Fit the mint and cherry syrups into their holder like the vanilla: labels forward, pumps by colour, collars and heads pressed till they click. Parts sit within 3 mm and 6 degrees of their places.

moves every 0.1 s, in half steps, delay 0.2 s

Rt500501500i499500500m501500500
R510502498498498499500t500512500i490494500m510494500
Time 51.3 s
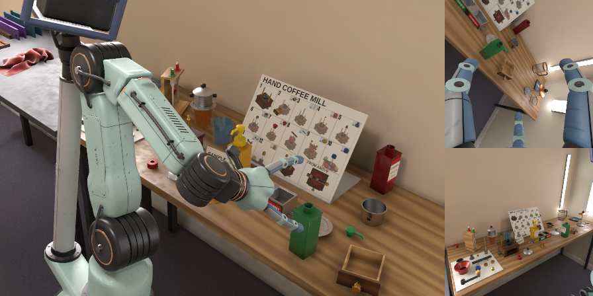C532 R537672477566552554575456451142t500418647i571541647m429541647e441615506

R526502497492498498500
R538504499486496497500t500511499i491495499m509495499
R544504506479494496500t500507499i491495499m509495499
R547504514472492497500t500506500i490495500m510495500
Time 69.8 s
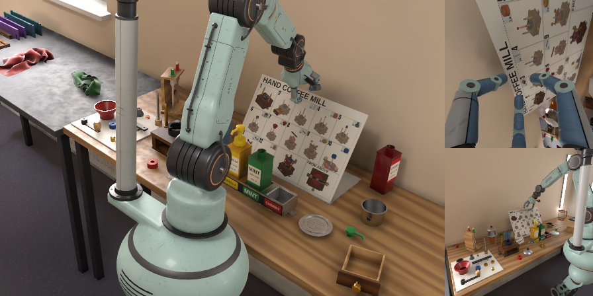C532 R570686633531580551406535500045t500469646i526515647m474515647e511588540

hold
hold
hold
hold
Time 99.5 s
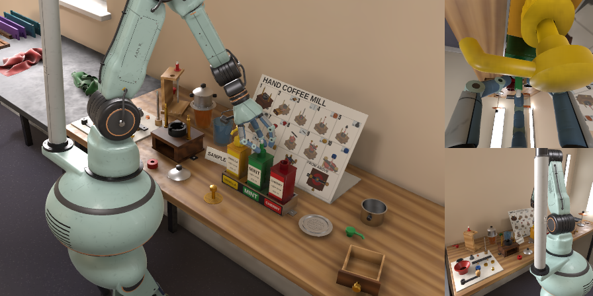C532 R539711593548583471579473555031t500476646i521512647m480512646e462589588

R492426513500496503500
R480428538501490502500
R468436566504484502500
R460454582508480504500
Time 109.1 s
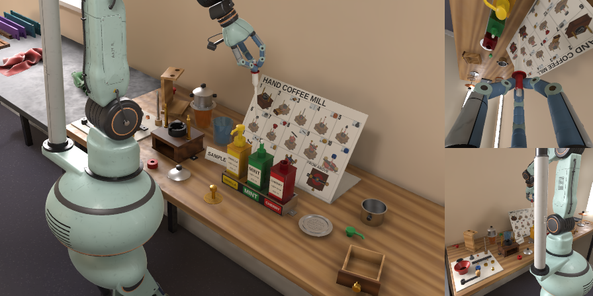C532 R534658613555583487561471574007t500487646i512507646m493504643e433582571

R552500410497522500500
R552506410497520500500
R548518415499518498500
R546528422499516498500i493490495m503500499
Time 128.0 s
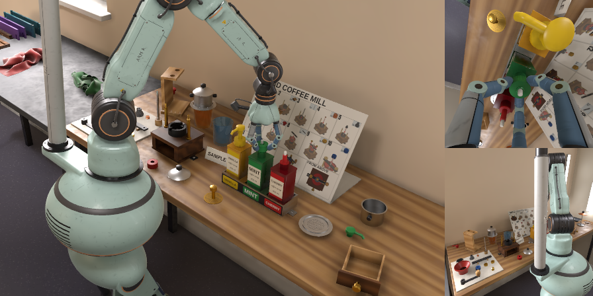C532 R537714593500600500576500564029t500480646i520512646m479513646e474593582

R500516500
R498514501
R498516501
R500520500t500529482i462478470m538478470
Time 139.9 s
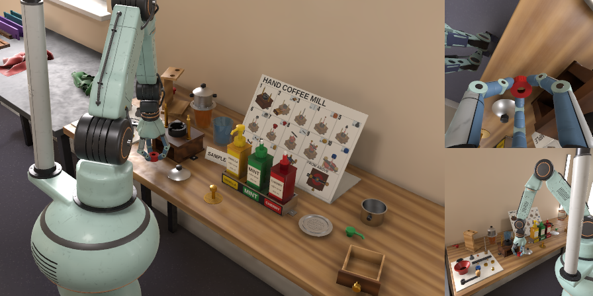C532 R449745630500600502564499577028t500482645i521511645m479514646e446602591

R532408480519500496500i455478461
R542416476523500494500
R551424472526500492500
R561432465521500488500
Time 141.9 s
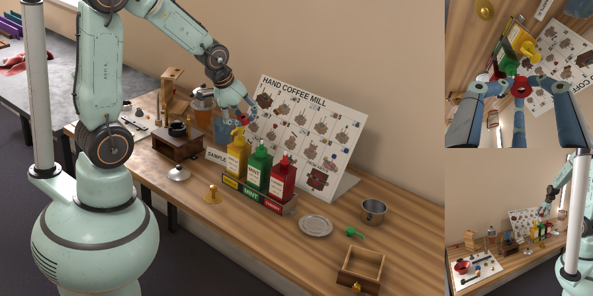C532 R526689590536591520556461573028t500482644i520512645m479513646e442583544

R572488467482500530500
R570496468483500529500
R569508469487500526500
R557522473490500521500t500531479i455479460
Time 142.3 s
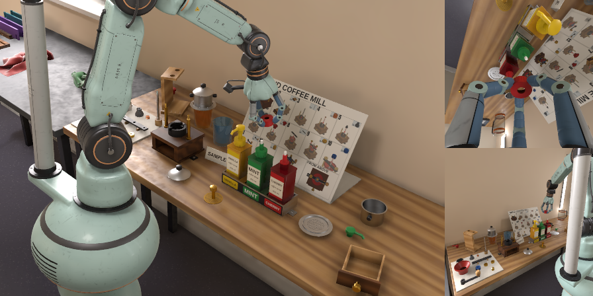C532 R542686582516598507563485576028t500482644i520512645m479513646e461588550

R541534479494500516500
R524536489
R511532495499500503500
R502518499
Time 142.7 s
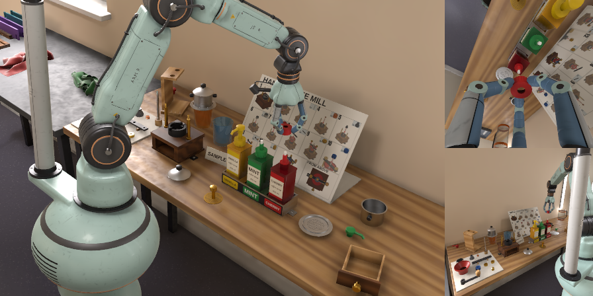C532 R553691577501600500564499577028t500482644i520513645m479513646e476595553

hold
hold
hold
R498510501
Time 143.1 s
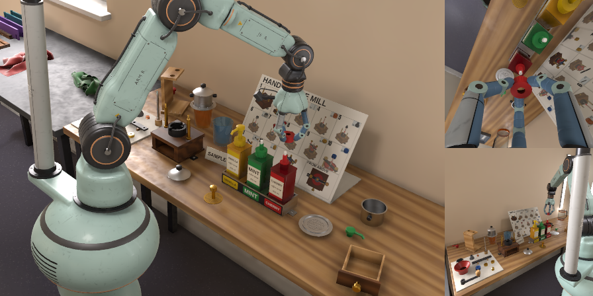C532 R553694576500600500564500577028t500482644i520513645m479513646e477596553

R497520502t500530480m546476457
R498530501
R500536500
R500540500
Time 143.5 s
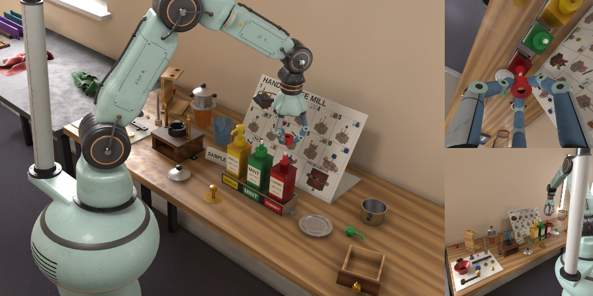C532 R553698577500600500564500577029t500482644i520513645m479513646e478596554

R500540500
R500540500
R500536500
R498534501
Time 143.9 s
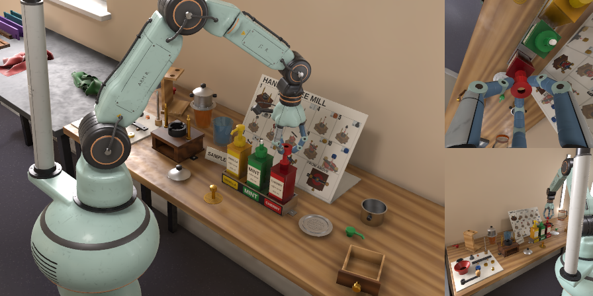C532 R553707577500600500564500577029t500482644i520513645m479513646e482599555

R500532500
R500528500
R500524500
R500518500t500529482m546475456
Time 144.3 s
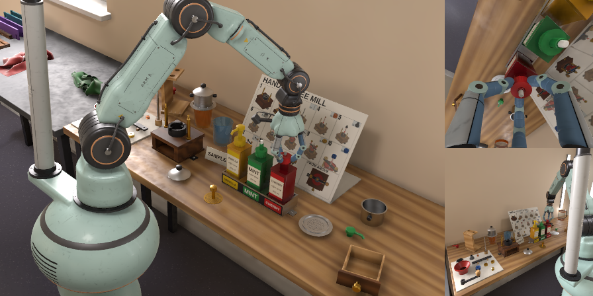C532 R553713577500600500564500577029t500482644i520513645m479513646e484601556

R500516500
R500516500
R500516500
R500522500
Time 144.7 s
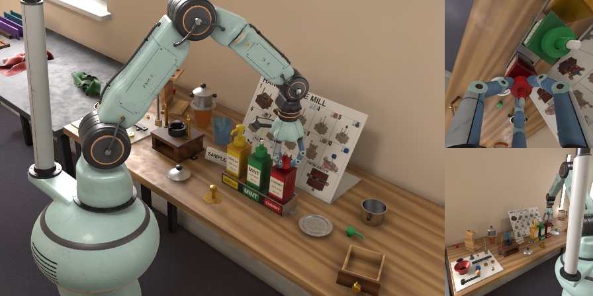C532 R553717577500600500564499577029t500482645i520513645m479513646e486602556

R500524500
R498524501t500534475i458475462m544474460
R498522501
R500512500
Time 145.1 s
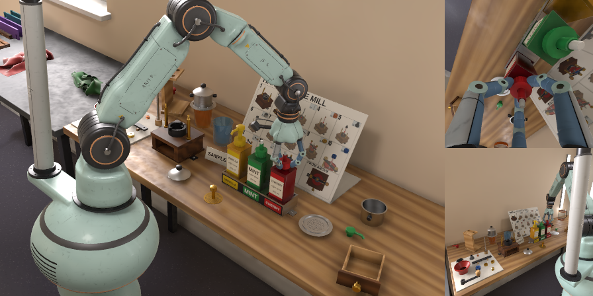C532 R553718577501600501564498577028t500482645i520512644m479513645e486602557

R500502500
R500492500
R500484500
R498482501
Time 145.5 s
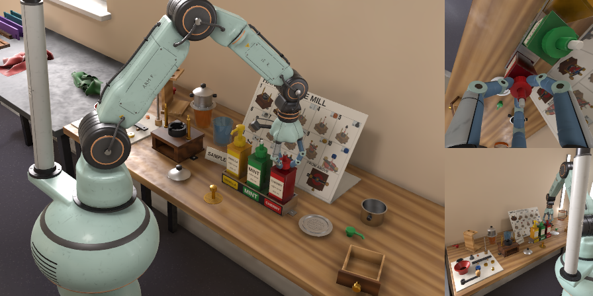C532 R553717577501600500564499577028t500482644i521511645m479513645e486602556

hold
hold
hold
R499502498
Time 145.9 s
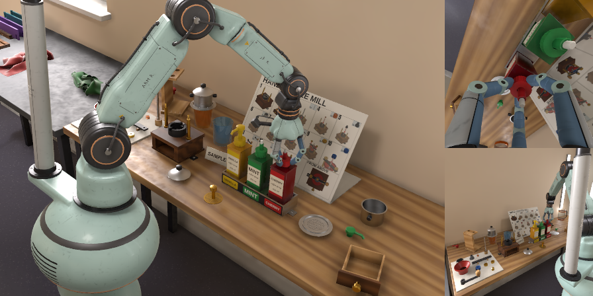C532 R553716577501600501564499577028t500482644i521511645m479513645e485601556

R499508498t500527483i465481474m536478473
R500508500t500510496i486492494m514491494
R500504500t500499500i501500500m499500500
Rt500497500i502501500m498502500
R499502498t500496499i503502500m496503500
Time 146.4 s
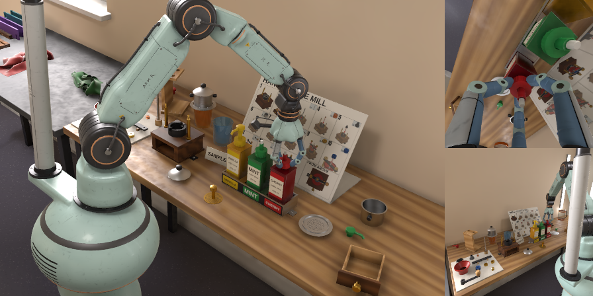C532 R553717577501600501564499577029t500481645i521511645m479513646e486602556

Rt500489500i507504500m493504500
Rt500489501i508505500
R500500500i506504501m496501501
Ri501501501m499500500
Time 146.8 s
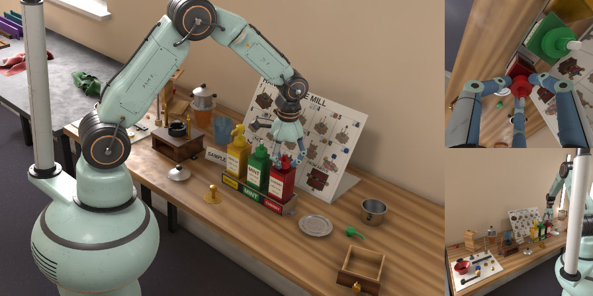C532 R553717577500600500564499577044t500472645i527515646m473516646e486602557

R500498500t500499501
R500482500
R500462500t500504500i495498500m504498500
R500438500t500510497i487493496m512493496
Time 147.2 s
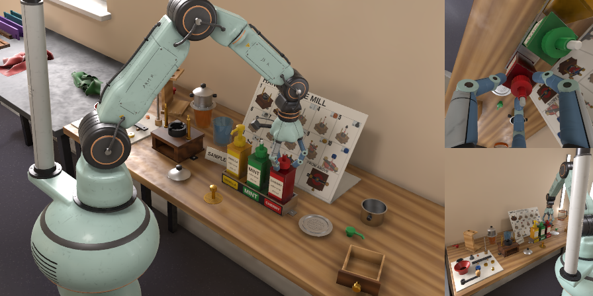C532 R553717577500600500564500577051t500467646i530517647m471517646e485602556

R505424497501500497500t500503500i497498500m503498500
R530436480501496484500t500512496i484491494m515491494
R556460459504492471500t500497502i504502502m496502502
R568502448505490458500
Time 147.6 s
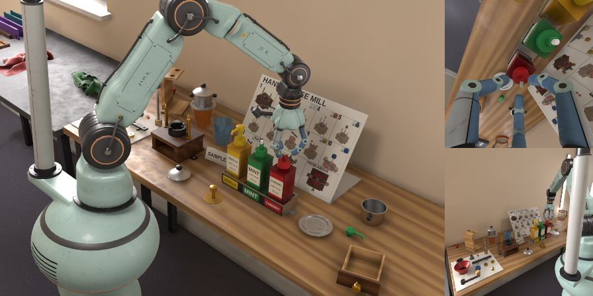C532 R553705576501600501564499577035t500474645i522512645m478513645e480598555

R570536447504488449500
R571556448498488448500
R573564447493486454500t500499500
R576570448489484476500
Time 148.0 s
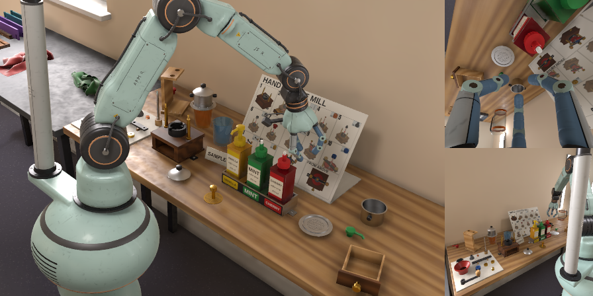C532 R570705565534594505553476582041t500471647i525514647m475514646e479596549

R577576447486486500500
R577578449485486525500
R571576456488486542500
R563576461494488548500
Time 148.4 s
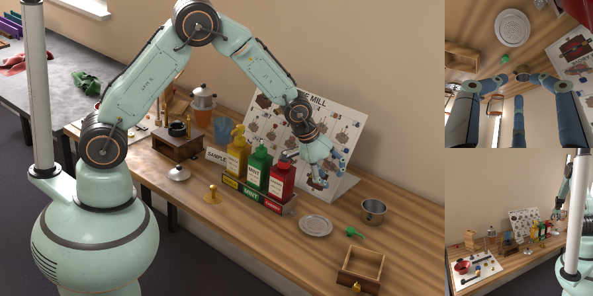C532 R587720554543590502541479589043t500471647i525514647m475514646e497609547

R555578467496490547500
R542572476498490536500
R529564482500492524500
R516552489502496513500
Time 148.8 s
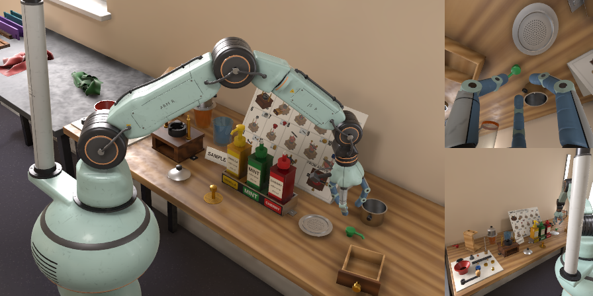C532 R598737545509600499537497593043t500471647i525514647m475515646e517637543

R507538495501498504500
R504520499
hold
R500500500500500500500
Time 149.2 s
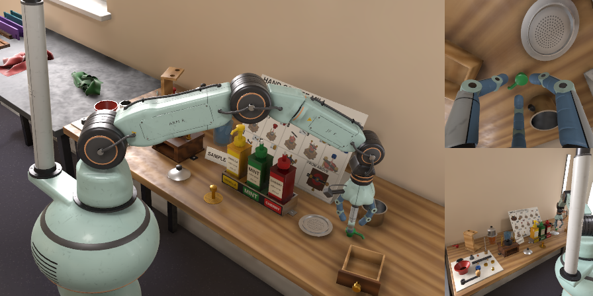C532 R601747544500600500534500594043t500471647i525514647m475515646e522650541

hold
hold
R501508504
R504514509
R503522508
